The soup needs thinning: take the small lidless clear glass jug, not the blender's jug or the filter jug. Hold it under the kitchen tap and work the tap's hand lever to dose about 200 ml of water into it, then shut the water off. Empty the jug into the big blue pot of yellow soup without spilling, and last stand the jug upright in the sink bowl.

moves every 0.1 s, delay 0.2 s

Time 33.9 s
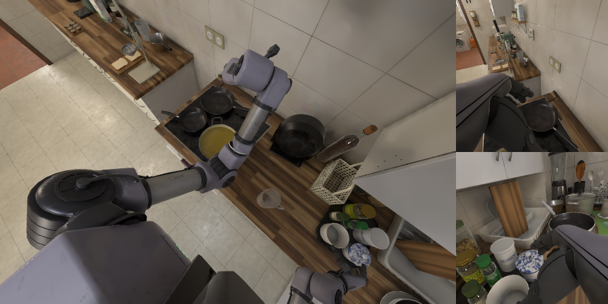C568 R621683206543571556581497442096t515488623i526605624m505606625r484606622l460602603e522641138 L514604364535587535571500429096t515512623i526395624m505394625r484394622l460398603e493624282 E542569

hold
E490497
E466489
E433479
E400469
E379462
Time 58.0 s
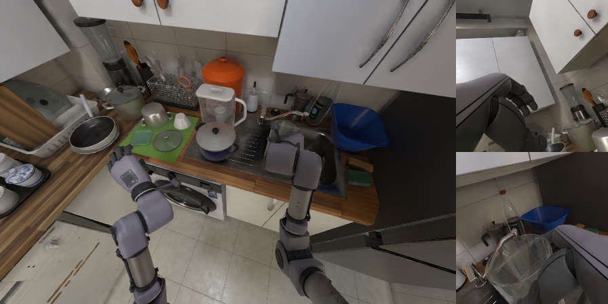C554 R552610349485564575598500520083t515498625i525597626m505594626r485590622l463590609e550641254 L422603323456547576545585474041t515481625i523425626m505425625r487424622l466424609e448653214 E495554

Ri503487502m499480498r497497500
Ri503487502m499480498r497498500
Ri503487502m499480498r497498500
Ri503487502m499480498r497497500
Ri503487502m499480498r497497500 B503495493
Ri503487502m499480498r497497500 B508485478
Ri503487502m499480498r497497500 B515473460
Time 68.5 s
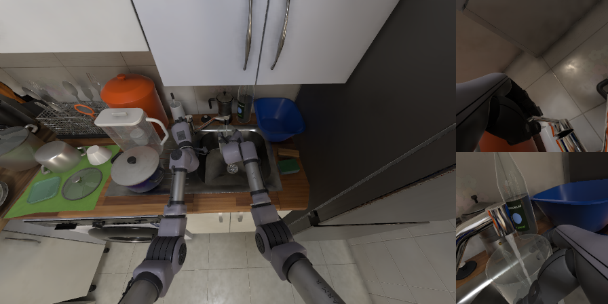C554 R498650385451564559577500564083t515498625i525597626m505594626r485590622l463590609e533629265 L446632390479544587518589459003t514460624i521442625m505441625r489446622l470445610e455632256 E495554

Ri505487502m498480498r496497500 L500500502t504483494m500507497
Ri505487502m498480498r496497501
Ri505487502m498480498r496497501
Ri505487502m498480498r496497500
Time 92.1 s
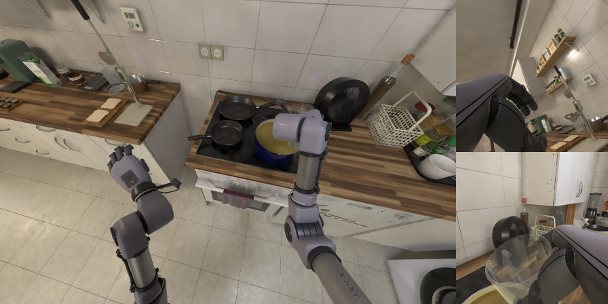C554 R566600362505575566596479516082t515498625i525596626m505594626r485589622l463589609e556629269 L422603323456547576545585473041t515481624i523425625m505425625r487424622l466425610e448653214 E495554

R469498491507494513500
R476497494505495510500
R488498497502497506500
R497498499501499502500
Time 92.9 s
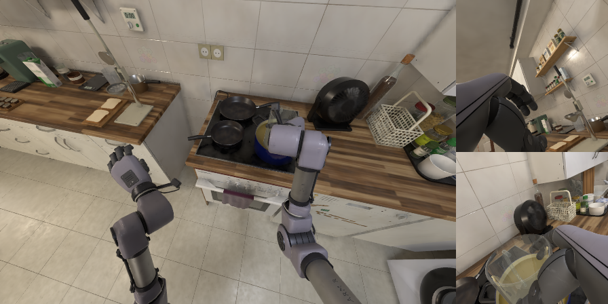C554 R549599357481564574597500525082t515498625i525597626m505594626r485589621l463589609e551633265 L422603323456547576545585473041t515481624i523425625m505425625r487424622l466425610e448653214 E495554

R500499500500500501500 B499498498
Rt505536500r500498500 B496493493
B491486485
B485478477
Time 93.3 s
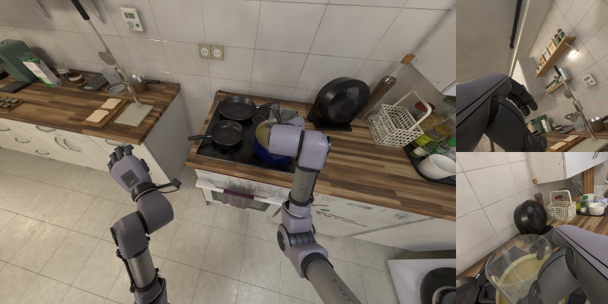C554 R549599357480564574597500526082t515498625i525597626m505594626r485589621l463589609e552633265 L422603323456547576545585473041t515481624i523425625m505425625r487424622l466425610e448653214 E495554

B480471469
B476464462
B472458456
B468454450
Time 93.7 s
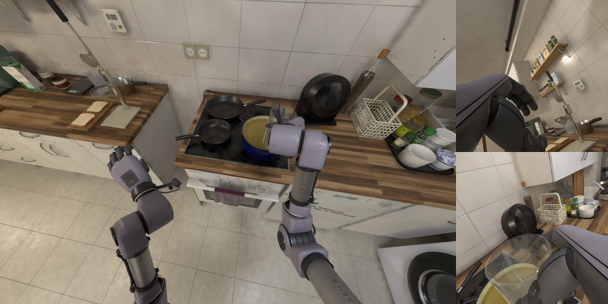C554 R549599357480564574597501526082t516498625i525597626m505594626r485589621l463589609e552633265 L422603323456547576545585473041t515481624i523425625m505425625r487424622l466425610e448653214 E495554

B465450445
R501499499 B462446442
B460443439
B459443438
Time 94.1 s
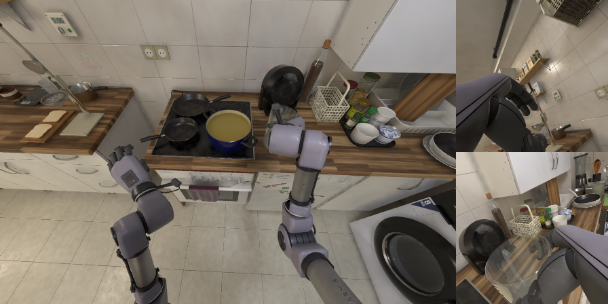C554 R549599357480564574597500526082t516498625i525597626m505594626r485589621l463589609e552633265 L422603323456547576545585474041t515481624i523425625m505425625r487424622l466425610e448653214 E495554

B459443437
B458442436
B460445440
B462447443
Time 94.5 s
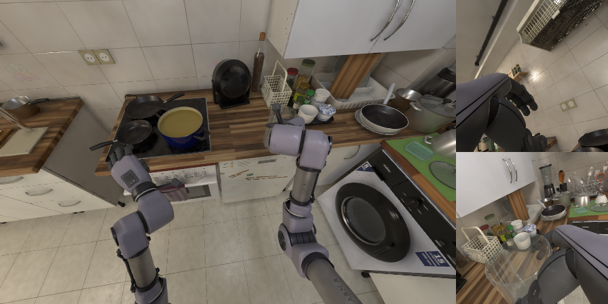C554 R549599357480564574597501526082t516498625i525597626m505594626r485589621l463589609e552632265 L422603323455547576545585474041t515481624i523425625m505425625r487424622l466425610e449653214 E495554

B465451446
B468454449
B472459456
B476464462
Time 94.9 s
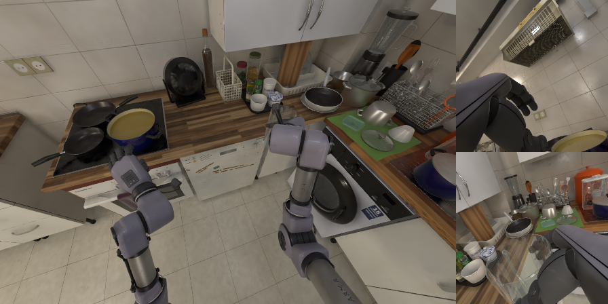C554 R549599357480564574597501526082t516498625i525597626m505594626r485589621l463589609e552632265 L422603323455547576545585474041t515481624i523425625m505425625r487424622l466425610e449653214 E495554

B480470468
B485478476
B490485484
B495492492
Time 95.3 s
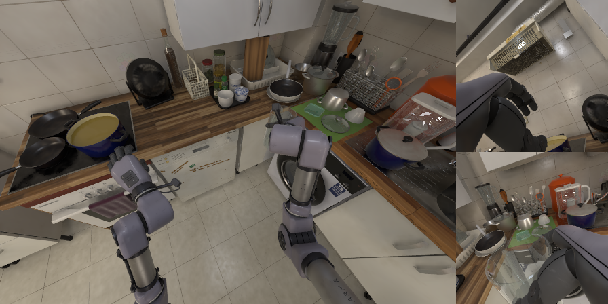C554 R549599357480564574597500526082t516498625i525597626m505594626r485589621l463589609e552632265 L422603323456547576545585473041t515481624i523425625m505425625r487424622l466425610e448653214 E495554

Rt503536500 B500496496
B505493492
B509484484
B512475476
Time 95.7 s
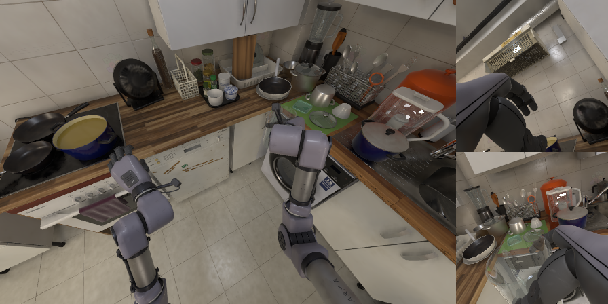C554 R549599357480564574597500526082t516498625i525597626m505594626r485589621l463589609e552632265 L422603323456547576545585473041t515481624i523425625m505425625r487424622l466425610e448653214 E495554

B515467468
B518460461
B520454455
B523449450
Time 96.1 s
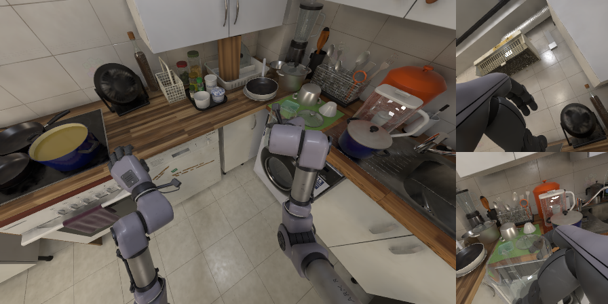C554 R549599357480564574597500526082t515498625i525597626m505594626r485589621l463589609e552632265 L422603323456547576545585473041t515481624i523425625m505425625r487424622l466425610e448653214 E495554

B525444445
B527440442
B528437438
B528436437
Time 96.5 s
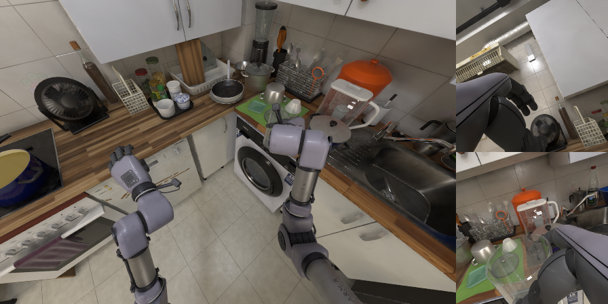C554 R549599357480564574597500526082t515498625i525597626m505594626r485589621l463589609e552632265 L422603323456547576545585474041t515481624i523425625m505425625r487424622l466425610e448653214 E495554

B527436437
B527436438
B528436438
B527440441
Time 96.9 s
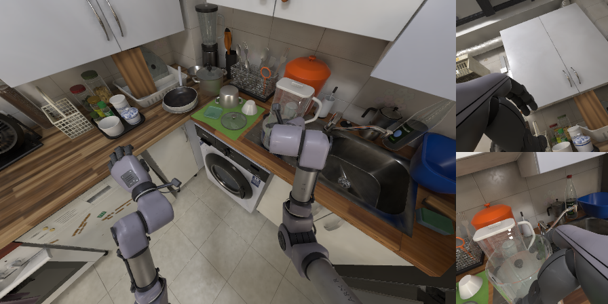C554 R549599357480564574597500526082t515498625i525597626m505594626r485589621l463589609e552632265 L422603323456547576545585474041t515481624i523425625m505425625r487424622l466425610e448653214 E495554

B525445446
B522450451
B520456456
B518461461
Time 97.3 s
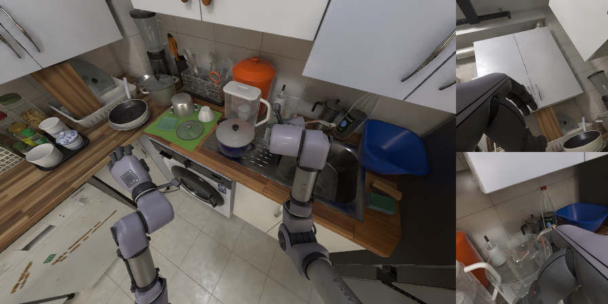C554 R549599357480564574597500526082t515498625i525597626m505594626r485589621l463589609e552632265 L422603323456547576545585474041t515481624i523425625m505425625r487424622l466425610e448653214 E495554

B515468468
B511476476
B508484484
B504492493
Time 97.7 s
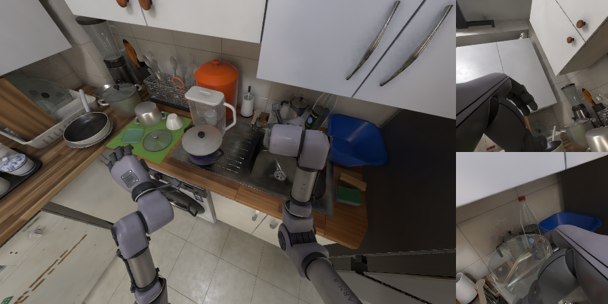C554 R550598357480564574597500526082t515498625i525597626m505594626r485589621l463589609e552633265 L422603323456547576545585474041t515481624i523425625m505425625r487424622l466425610e448653214 E495554

hold
hold
hold
hold
